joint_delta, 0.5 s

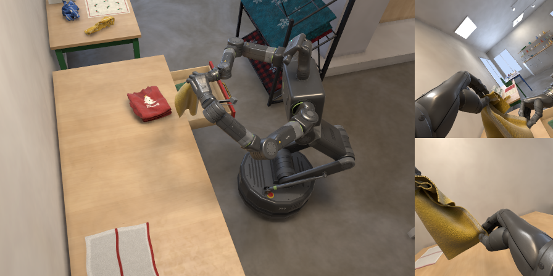R joints 94 27 -75 105 13 -49 126, 616 71 1068, 42 83 -37, 87 -25 42, 0, tips 16 45 122, 20 57 125, 4 55 124, -12 52 122, -27 54 109. L joints 110 44 -52 62 138 -65 -43, 600 197 1257, 29 -75 -60, -22 56 -80, 1, tips 16 -42 123, 21 -59 126, 4 -57 125, -13 -52 122, -28 -54 109. Torso joints 172. Base. Camera 651 1399 2383, -6 -62 -78, -100 3 6

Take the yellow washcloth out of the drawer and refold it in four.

R607553434515577517366501t501514494i500489496m500498499r500500500l500500500 L435542517566509543481499t500487495i499511496m500504498r500499500l500499500
